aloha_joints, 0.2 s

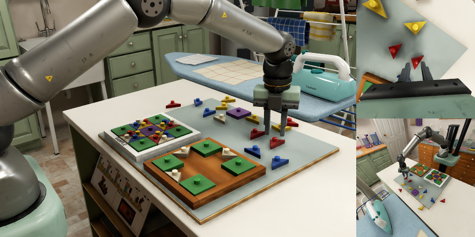R joints 13 55 6 64 -6 61 -42, 695 -113 57, 0 0 -100, 58 -81 0, 28. Torso joints 540. Base. Camera 35 -686 473, 49 78 -40, 83 -56 -7
[0.230, 0.953, 0.112, 1.124, -0.100, 1.071, -0.736, 0.25, 0.540, 0.000, 0.000, 0.000]

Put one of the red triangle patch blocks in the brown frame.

[0.230, 0.965, 0.111, 1.124, -0.101, 1.059, -0.736, 0.25, 0.540, 0.000, 0.000, 0.000]
